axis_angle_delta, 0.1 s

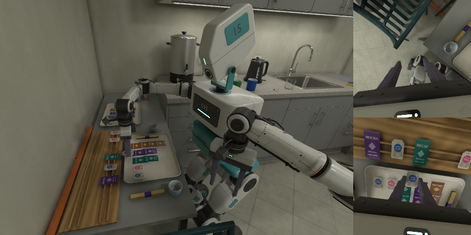R 490 -135 56, 0 0 -100, -25 -97 0, 38. L 263 308 167, 0 0 -100, 51 -86 0, 70. Base. Camera 616 592 650, -42 -77 -48, -89 46 5

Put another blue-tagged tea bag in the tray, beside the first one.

right position: -2.4 4.6 0.0; rotation: 0.81 0.59 0.01 0.4; gripper: 3.5
left position: 0.0 0.0 0.0
base: 0.0 0.0 0.0
